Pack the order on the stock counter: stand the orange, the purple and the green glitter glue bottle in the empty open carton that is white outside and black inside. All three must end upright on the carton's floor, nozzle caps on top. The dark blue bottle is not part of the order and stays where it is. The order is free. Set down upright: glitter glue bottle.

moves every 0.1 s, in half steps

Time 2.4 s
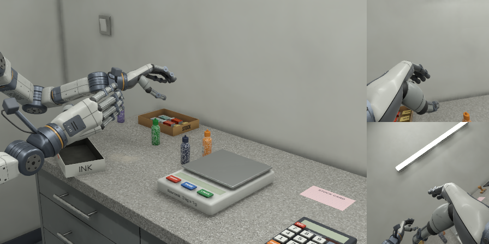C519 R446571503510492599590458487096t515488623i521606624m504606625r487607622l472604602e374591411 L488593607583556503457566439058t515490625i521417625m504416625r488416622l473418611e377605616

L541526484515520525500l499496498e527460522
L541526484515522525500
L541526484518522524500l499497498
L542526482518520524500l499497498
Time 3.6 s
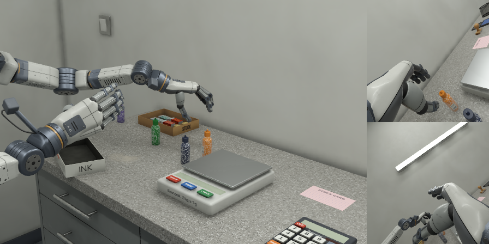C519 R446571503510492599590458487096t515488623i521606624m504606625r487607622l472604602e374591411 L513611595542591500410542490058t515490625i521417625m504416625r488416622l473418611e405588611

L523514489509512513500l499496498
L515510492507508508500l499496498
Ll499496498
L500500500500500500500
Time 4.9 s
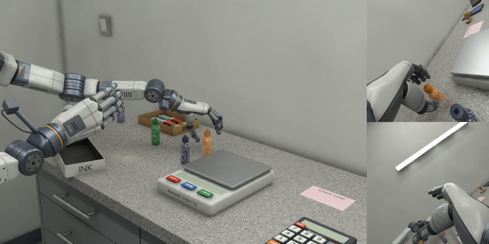C519 R446571503510492599590458487096t515488623i521606624m504606625r487607622l472604602e374591411 L519629594537593502407537495054t515487625i521419625m504418625r488420622l473419610e412591600

L502538501t500489500i500512500m500512500r500505500l499508499
L500524500t500499500i500501500m499500500r500504500l500504500
L500510500t500494499i500502500m500500499r500504500l500505500
Lt501489498i500505499m500502500
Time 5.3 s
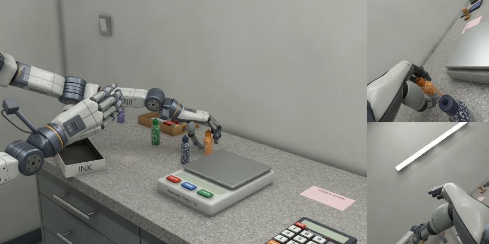C519 R446571503510492599590458487096t515488623i521606624m504606625r487607622l472604602e374591411 L520635594537593502407537495039t515480625i521427625m504425625r488426622l472425609e412593599

Lt500496500i500505500r500504500l500503500
Lt500501500i500502500m500504500r500505500l500505500
Lt499503500i500499500m500505500r500505500l500505500
Lr500505500l500505500
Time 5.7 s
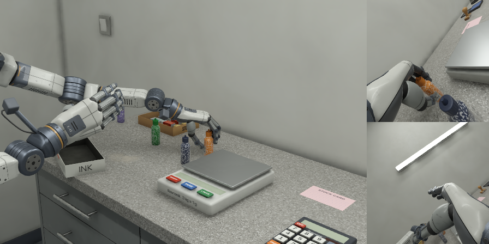C519 R446571503510492599590458487096t515488623i521606624m504606625r487607622l472604602e374591411 L520635594537593502407537495031t515476624i521430625m504430625r488433622l472431609e412593599

Lm500504500r500505500l500505500
Lt500498500i500501500m500499500r500501500l500501500
Lt501494499i500504499m500500499
hold
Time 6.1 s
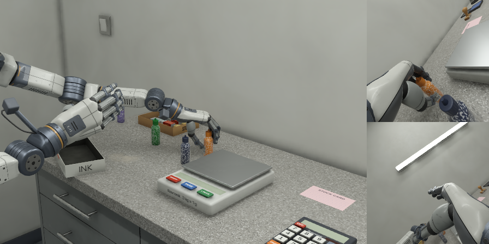C519 R446571503510492599590458487096t515488623i521606624m504606625r487607622l472604602e374591411 L520635594537593502407537495029t515475624i521430625m504431625r488436622l472434609e412593599

Lm500503500
Li500503500m500503500
Lt500494499
Lt500493499i500504500
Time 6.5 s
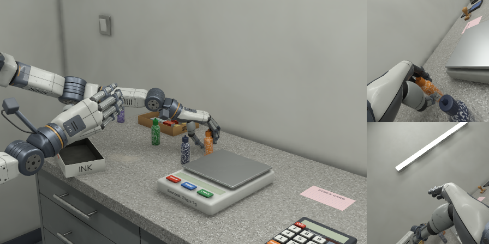C519 R446571503510492599590458487096t515488623i521606624m504606625r487607622l472604602e374591411 L520635594537593502407537495028t515474624i521432625m504432625r488436622l472434609e412593599

Lt500492499i500504499m500504499r500501500l500501500
Li499505499r500502500
R500496500 L500498500t500492498i499506499m500505499l501502500e501492503
R500488500e500488500 L500488500t500491498e501482503
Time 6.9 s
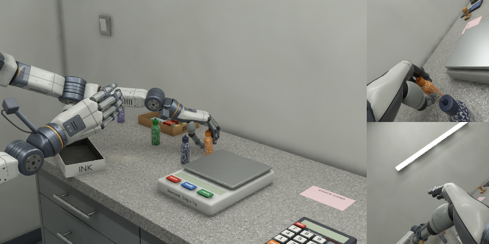C519 R446571503510492599590458487096t515488623i521606624m504606625r487607622l472604602e374591411 L520635594537593502407537495026t515474624i521432625m504432625r488437622l472434609e412593599

R500476500e500476500 L500476500t500490498r500501500e499474502
R500466500e500464500 L500464500t500489498m501504499l500501500e500464500
R500456500e500458500 L500454500i500506499m501505499e500456500
R500448500e500456500 L500446500t501488497e501452503
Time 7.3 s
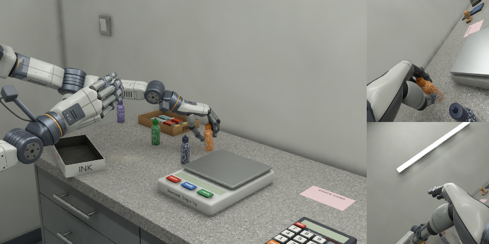C519 R446565503510492599590458487096t515488623i521606624m504606625r487607622l472604602e374584411 L520629595537593502407537495026t515474624i521433625m504433626r488438622l473436609e412585599

R500446500e500458500 L500444500t501487497m500505498e500454504
R500452500e500458500 L500452500i500506498e499456502
R500458500e500458500 L500458500e500458500
R500458500e500458500 L501458498e500458500
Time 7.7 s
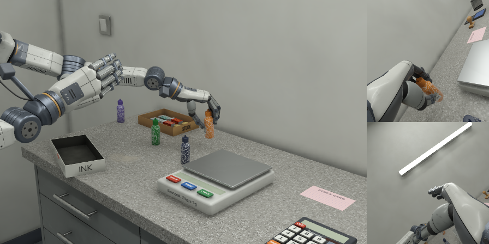C519 R446553503510492599590458487096t515488623i521606624m504606625r487607622l472604602e375575411 L520617595537593502407537495025t515474624i521433625m504433625r488438622l473436609e412575600

R500462500e500460500 L501460498e500460500
R497464501e500462500 L498464499e500462500
R500462500e500462500 L500464500e500462500
R500462500e500462500 L500464500e500462500
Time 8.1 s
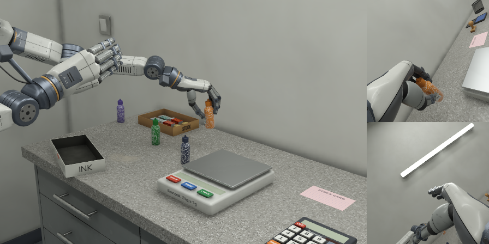C519 R446544503510492599590458487096t515488623i521606624m504606625r487607622l472604602e375566411 L520608594537593502407537495025t515474624i521433625m504433625r488438622l473436609e412567600

R500462500e500462500 L500462500e500462500
R500464500e500462500 L500462500e500464500
R500462500e500462500 L500460500e500464500
R500462500e500462500 L500462500e500462500
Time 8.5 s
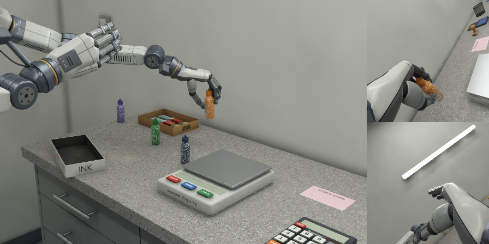C519 R446536503510492599590458487096t515488623i521606624m504606625r487607622l472604602e375558411 L520600595537593502407537495025t515474624i521433625m504433625r488438622l473436609e412559600

R500462500e499462502 L500462500e500462500
R500464500e500462500 L500462500e500462500
R500466500e500462500 L498466499e500462500
R500474500e498460499 L500474500e500464496
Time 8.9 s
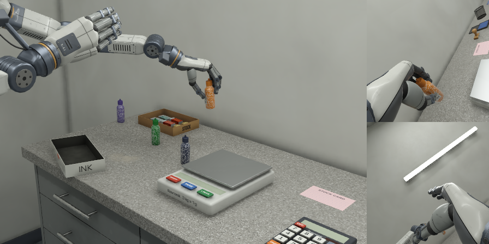C519 R446528503510492599590458487096t515488623i521606624m504606625r487607622l472604602e375550411 L520592594537593502407537495025t515474624i521433625m504433625r488438622l473436609e412550600

R500486500e498474499 L500486500e500478496
hold
hold
hold
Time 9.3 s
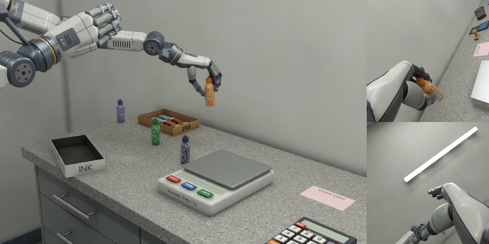C519 R446526503510492599590458487096t515488623i521606624m504606625r487607622l472604602e374546411 L520591594537593502407537495025t515474624i521433625m504433625r488438622l473436609e412548599

hold
hold
L481504498
L460512492
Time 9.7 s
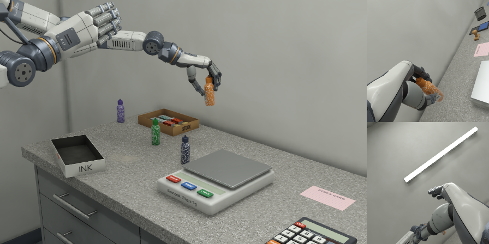C519 R446526503510492599590458487096t515488623i521606624m504606625r487607622l472604602e374546411 L518591594537593502407537495025t515474624i521433625m504433625r488438622l473436609e411548600

L437520488
L423522486500498500500
L410526484499496502500
L407528481498494504500
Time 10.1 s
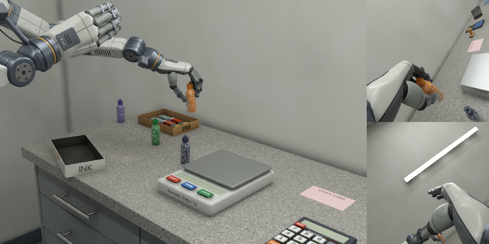C519 R446526503510492599590458487096t515488623i521606624m504606625r487607622l472604602e374546411 L502595591537593503407537494025t515474624i521433625m504433625r488438622l473436609e397555610

L406530480500492504500
L403530481500494504500
L402530483498496504500
L404530484499496502500e435498525
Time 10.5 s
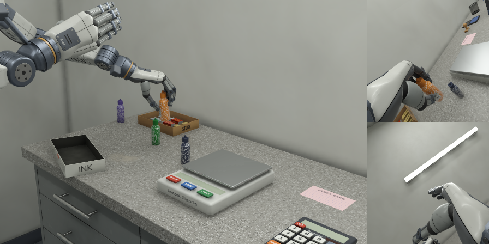C519 R446526503510492599590458487096t515488623i521606624m504606625r487607622l472604602e374546411 L484601588536593504407536490025t515474624i521433625m504433625r488438622l473436609e382558616

L405530482499496502500
L403532481498496504500
L405532482500494504500
L405530482
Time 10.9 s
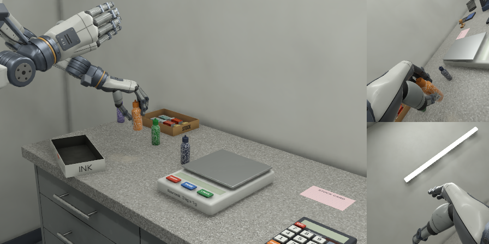C519 R446526503510492599590458487096t515488623i521606624m504606625r487607622l472604602e374546411 L461608584534594505407534486025t515474624i521433625m504433625r488438622l473436609e368558619

L405530482499496502500e447490510
L404530484499494502500
L408530483500492504500
L411530483500492504500
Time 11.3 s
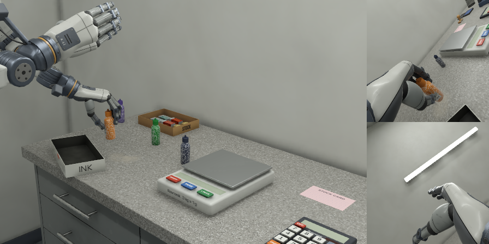C519 R446526503510492599590458487096t515488623i521606624m504606625r487607622l472604602e374547411 L440614580533594506407533482025t515474624i521433625m504433625r488438622l473436609e356556620

L421528485
L431524487
L445524490499500502500
L460524492
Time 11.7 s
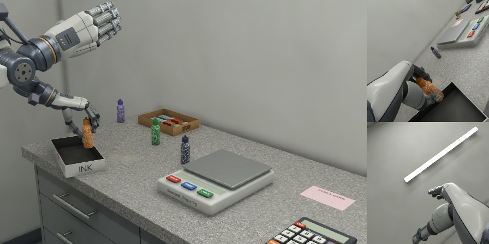C519 R446526503510492599590458487096t515488623i521606624m504606625r487607622l472604602e374547411 L425619577532595507408533480025t515474624i521433625m504433625r488438622l473436609e347556619

L478516496
hold
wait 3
Lt501486496
L502500501
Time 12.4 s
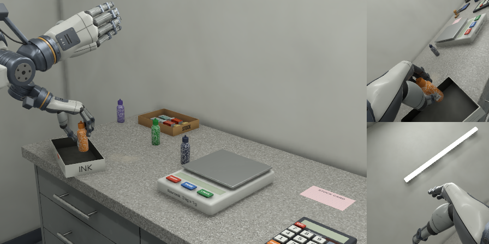C519 R446526503510492599590458487096t515488623i521606624m504606625r487607622l472604602e374547411 L422622577531595507407532480025t515474624i521433625m504433625r488438622l473436609e345556618

hold
hold
hold
L500514500e504506497
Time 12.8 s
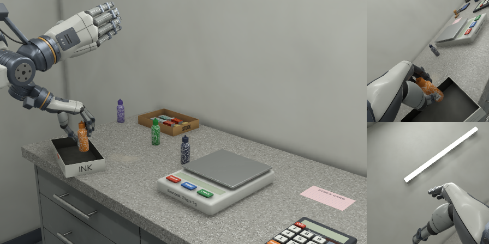C519 R446526503510492599590458487096t515488623i521606624m504606625r487607622l472604602e374547411 L422622577531595507407532480025t515473624i521433625m504433625r488438622l473436609e346556618

L498530499e501514489
L498538499e496520485
L498540499e495520482
L500536500e497518483
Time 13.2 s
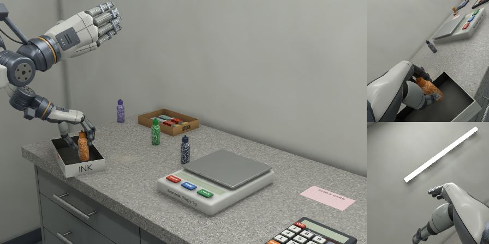C519 R446526503510492599590458487096t515488623i521606624m504606625r487607622l472604602e374547411 L422630577531595507407532480025t515473624i521433625m504433625r488438622l473436609e345560616

L500530500e498516486
L500522500e500512491
L500514500e501508494
hold
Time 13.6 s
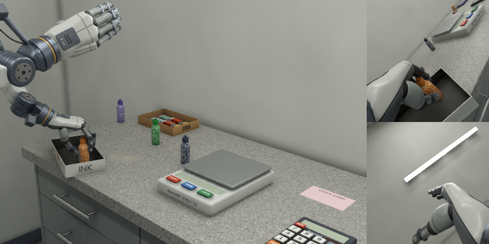C519 R446526503510492599590458487096t515488623i521606624m504606625r487607622l472604602e374547411 L422634577531595507407532480025t515473624i521433625m504433625r488438622l473436609e345562613

hold
R500500500
hold
Lt501491498i499505499m501504499
Lt500497500i500502500m500502500
L500500500t500501500i500499500m500499500r500499500l500499500
Lt500503500i500497500m500497500r500496500l500496500
L500498500t500505500i500495500m500495500r500494500l500494500
Lt500514500i500487500m500487500r500484500l500487500
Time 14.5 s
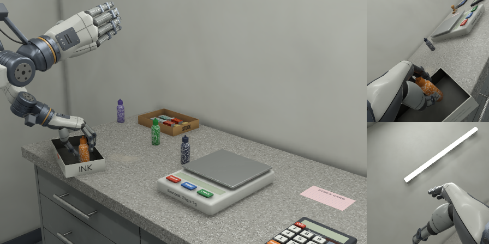C519 R446526503510492599590458487096t515488623i521606624m504606625r487607622l472604602e374546411 L422634577531595507407532480032t515476624i521429625m504429626r488434622l473433609e345562613

Lt500511500i500491500m500490500r500486500l501487500
Lm500495500r500489500l500490500
Ll500494500
L500496500
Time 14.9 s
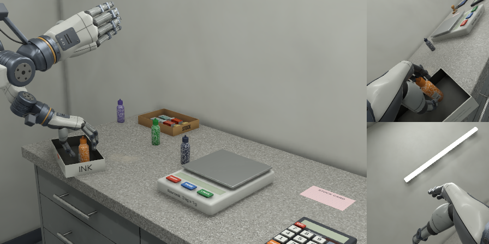C519 R446526503510492599590458487096t515488623i521606624m504606625r487607622l472604602e374546411 L422634577531595507407532480052t514487624i521420625m504419626r488419622l473419609e345562613

L500480500
L500458500
L501434503
L506418507t500503500i500497500m500497499r500497500l500497500
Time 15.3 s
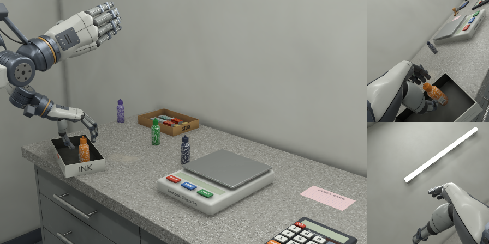C519 R446526503510492599590458487096t515488623i521606624m504606625r487607622l472604602e374546411 L422625577531595507407532480052t515487624i521420625m504420626r488419622l473417609e345558617

L528424524500496500500
L550440543500492500500e543456536
L568466558501490498500m500499500
L578488565501488498500
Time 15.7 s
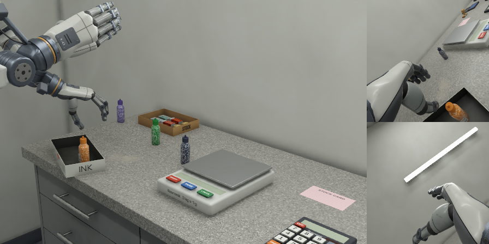C519 R446526503510492599590458487096t515488623i521606624m504606625r487607622l472604602e374547411 L432612585531595508409532476058t514490624i521417625m504417625r488416622l472414609e353549624

L580498569501486498500
L580500569501488498500
L579500568500488500500
L579500568500488500500
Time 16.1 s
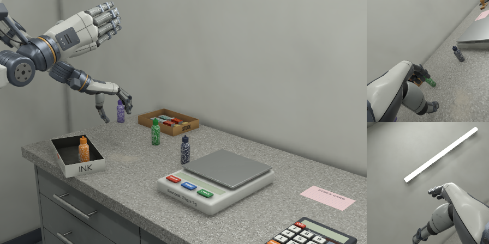C519 R446526503510492599590458487096t515488623i521606624m504606625r487607622l472604602e374547411 L449612600530595511411532467058t514490624i521417625m504417625r488416622l473414609e360551624

L579500568501488498500
L576500564501488498500e544518487
L565500555501488498500
L555500548501488498500
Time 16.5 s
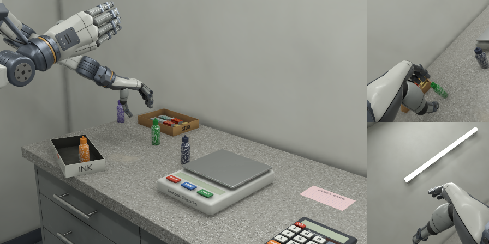C519 R446526503510492599590458487096t515488623i521606624m504606625r487607622l472604602e374546411 L465612614530594514415533459058t514490624i521417625m504417625r488416622l473414609e368555621

L546500539
L538500531
L522500519
hold
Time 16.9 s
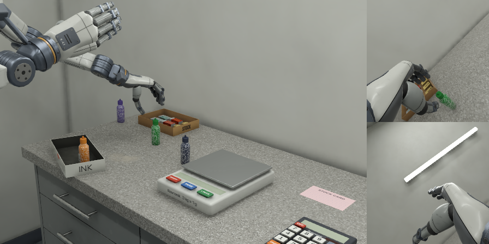C519 R446526503510492599590458487096t515488623i521606624m504606625r487607622l472604602e374546411 L473612621530594515416533457058t514490624i521417625m504417625r488416622l473414609e374557619

hold
hold
hold
hold
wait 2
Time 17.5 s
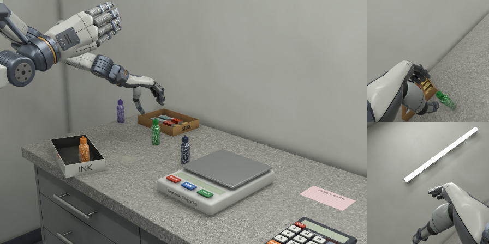C519 R446526503510492599590458487096t515488623i521606624m504606625r487607622l472604602e374546411 L473612621530594515416533457058t514490624i521417625m504417625r488416622l473414609e374557619

L505520504
L512542508
L517558510
L515566509501498498500t501495500i500504500m500505500r500505500l500504500
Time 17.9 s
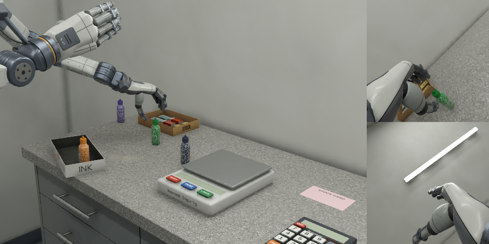C519 R446526503510492599590458487096t515488623i521606624m504606625r487607622l472604602e374546411 L475620622530594515416533457058t514490624i521417625m504417625r488416622l473414609e376561615

L508566506i500502500m500501500
L504560502i500504500m500504500l500504500
L502546501t500497500i500504500m500504500r500505500l500505500
L500532500t500496500i500503500m500502500
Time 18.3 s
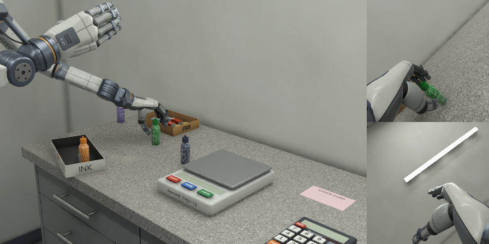C519 R446526503510492599590458487096t515488623i521606624m504606625r487607622l472604602e374546411 L476633623530594515417534456048t515485624i521422625m504421625r488422622l473420609e379568608

L500518500i500504500m500504500r500505500l500504500
Lt500496500i500505500m500505500r500506500l500505500
Lt500496500i500505500
Lt500496500i500505500m500505500r500506500l500505500
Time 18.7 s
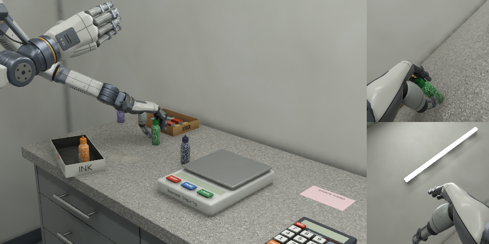C519 R446526503510492599590458487096t515488623i521606624m504606625r487607622l472604602e374546411 L476635623530594515417534456038t515480624i521427625m504426625r488429622l472426609e380569606

Lt500496500i500505500m500504500r500506500l500505500
Lt500496500i500505500m500505500r500506500l500505500
Lt499496500i500505500m500505500r500506500l500505500
Lt499496500i500505500m500505500r500506500l500505500
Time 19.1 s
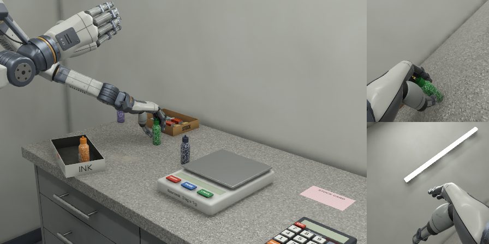C519 R446526503510492599590458487096t515488623i521606624m504606625r487607622l472604602e374546411 L476635623530594515417534456029t515476624i521433626m504432625r488436622l472433609e380569606

Lt499500500i500501500m500502500r500506500l500505500
Lt501495499i500502499m500500499r500500499l500502500
Lt501489497i499504498m500501499
Lt502486497i499506498m500503499
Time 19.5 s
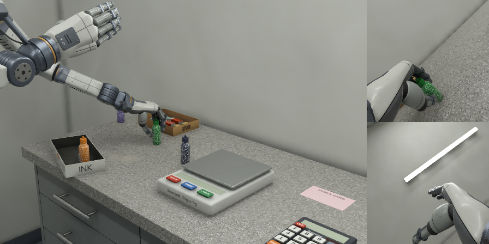C519 R446526503510492599590458487096t515488623i521606624m504606625r487607622l472604602e374546411 L476635623530594515417534456027t515475624i521434625m504433625r488440621l472436609e380569606

Li499507498
Lm501504499
Lt500489497i500508498l500501500
hold
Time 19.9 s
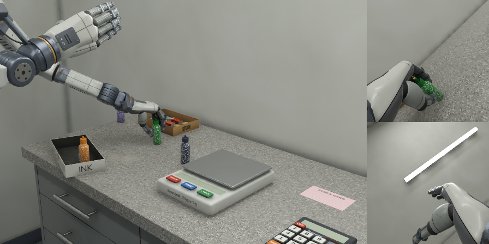C519 R446526503510492599590458487096t515488623i521606624m504606625r487607622l472604602e374546411 L476635623530594515417534456025t516474624i521434625m504433625r488439621l472437609e380569606

L500496500m500504499
L497480501e495484520
L492462498
L475446493
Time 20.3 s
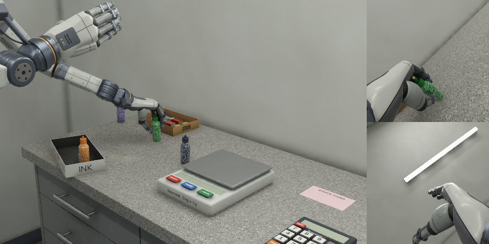C519 R446526503510492599590458487096t515488623i521606624m504606625r487607622l472604602e374546411 L476631623530594516417534456025t515474624i521435625m504433625r488439621l472437609e378566610

L455440483
L440450478499494502500
L432470475499486502500
L434486476499478502500
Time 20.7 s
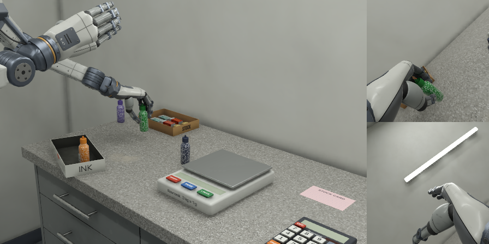C519 R446526503510492599590458487096t515488623i521606624m504606625r487607622l472604602e374546411 L464621619529594517419534452025t515474624i521435625m504433625r488439621l472437609e368561617

L434494476499472502500
L422500472499470502500e463508494
L411500469499472502500
L406502469499474502500
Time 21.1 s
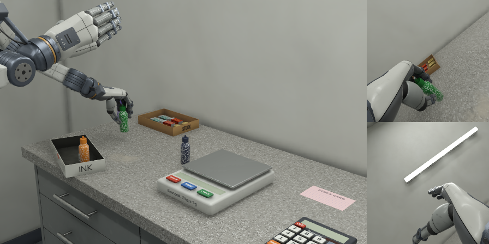C519 R446526503510492599590458487096t515488623i521606624m504606625r487607622l472604602e374546411 L447620613524595522430533436025t515474624i521435625m504433625r488439621l472437609e359562616

L404502468497474501500
L409502468498474504500
L416500472498472504500e463514480
L430502476499468502500e474520475
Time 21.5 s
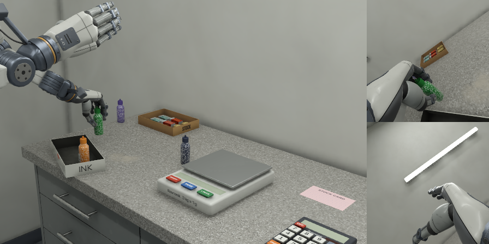C519 R446526503510492599590458487096t515488623i521606624m504606625r487607622l472604602e374546411 L427620607518595525443531423025t515474624i521435625m504433625r488439621l472437609e349564613

L443502480499470502500
L443504480499480502500
L440506478
L444508483
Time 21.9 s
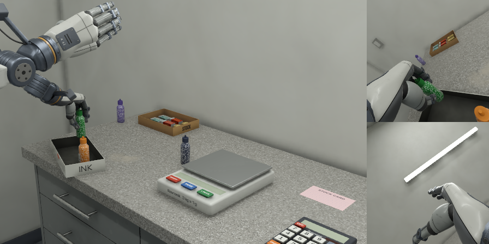C519 R446526503510492599590458487096t515488623i521606624m504606625r487607622l472604602e374546411 L414620602514595527455530416025t515474624i521435625m504433625r488439621l472437609e343566608

L458510487
L476508491
L493504497
hold
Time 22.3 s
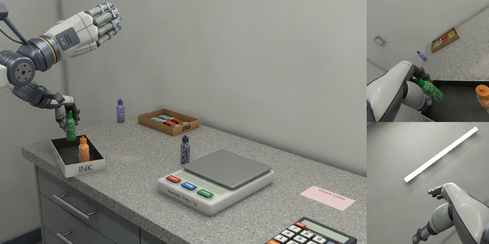C519 R446526503510492599590458487096t515488623i521606624m504606625r487607622l472604602e374546411 L408622600514595527455530416025t515474624i521435625m504433625r488439621l472437609e339565608

hold
L502514501
L500530500
L500540500
